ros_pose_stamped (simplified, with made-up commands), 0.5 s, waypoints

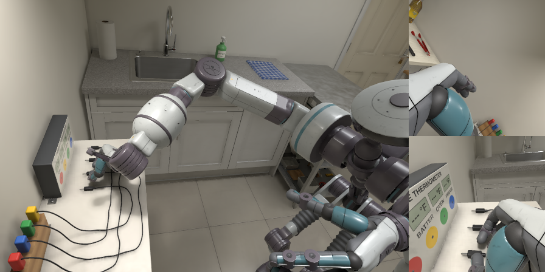R 889 -509 926, 52 -28 -81, -49 -87 -1, 10, tips 24 37 133, 26 79 135, 8 55 93. L 685 85 1252, 51 -83 -21, -85 -53 5, 119, tips 21 14 152, 30 -130 154, 6 -130 154. Base. Camera 987 185 1612, -51 -62 -60, -83 54 14
right_pose: {position: {x: 0.8891, y: -0.5091, z: 0.9261}, orientation: {x: 0.920, y: -0.240, z: 0.301, w: 0.074}}
right_gripper: {position: 0.0096}
right_thumb: {thumb_x: 0.0242, thumb_y: 0.0370, thumb_z: 0.1333}
right_index: {index_x: 0.0262, index_y: 0.0794, index_z: 0.1353}
right_middle: {middle_x: 0.0082, middle_y: 0.0546, middle_z: 0.0932}
left_pose: {position: {x: 0.6852, y: 0.0847, z: 1.2525}, orientation: {x: 0.688, y: -0.363, z: 0.539, w: 0.322}}
left_gripper: {position: 0.1190}
left_thumb: {thumb_x: 0.0213, thumb_y: 0.0135, thumb_z: 0.1519}
left_index: {index_x: 0.0299, index_y: -0.1296, index_z: 0.1536}
left_middle: {middle_x: 0.0058, middle_y: -0.1301, middle_z: 0.1545}
base: {forward: 0.0000, left: 0.0000, turn_left: 0.000}

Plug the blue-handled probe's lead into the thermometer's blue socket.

right_pose: {position: {x: 0.8898, y: -0.5096, z: 0.9160}, orientation: {x: 0.920, y: -0.242, z: 0.301, w: 0.072}}
right_thumb: {thumb_x: 0.0243, thumb_y: 0.0365, thumb_z: 0.1329}
right_index: {index_x: 0.0261, index_y: 0.0796, index_z: 0.1354}
right_middle: {middle_x: 0.0089, middle_y: 0.0547, middle_z: 0.0930}
left_pose: {position: {x: 0.6855, y: 0.0847, z: 1.2523}, orientation: {x: 0.688, y: -0.363, z: 0.539, w: 0.322}}
base: {forward: 0.0004, left: -0.0002, turn_left: 0.000}
